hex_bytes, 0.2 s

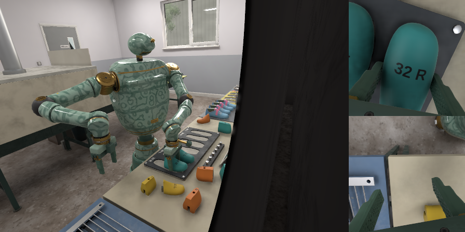R -323 483 669, 0 100 -1, 33 1 94, 74. L -35 589 797, 1 100 1, -47 1 -88, 69. Base. Camera 625, -2 37 93, 100 6 0

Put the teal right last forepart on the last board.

8008008008008008005478057FE844800800800754800800800
